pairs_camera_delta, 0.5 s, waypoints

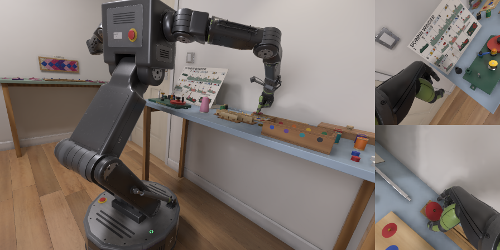R 444 -90 1063, -23 91 35, 50 -20 84, 43, tips 15 7 124, 15 87 125, 6 43 74, -10 40 66, -21 39 60. L -241 -409 1265, -9 95 29, -93 2 -36, 13, tips 15 -27 124, 15 -67 125, 6 -44 74, -10 -41 66, -21 -40 60. Base. Camera 1005, 9 -95 -28

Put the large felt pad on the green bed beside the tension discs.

R: position x=-1 y=+8 z=+2 rotation rx=+0.0 ry=-0.1 rz=+0.0 grip=-1 thumb thumb_x=+0 thumb_y=+0 thumb_z=+0 index index_x=+0 index_y=+0 index_z=+0 middle middle_x=+0 middle_y=+0 middle_z=+0 ring ring_x=+0 ring_y=+0 ring_z=+0 little little_x=+0 little_y=+0 little_z=+0 | L: position x=+0 y=+0 z=+0 grip=-1 index index_x=+0 index_y=+0 index_z=+0 middle middle_x=+0 middle_y=+0 middle_z=+0 ring ring_x=+0 ring_y=+0 ring_z=+0 little little_x=+0 little_y=+0 little_z=-1 | base forward=+0 left=+0 turn_left=+0.0
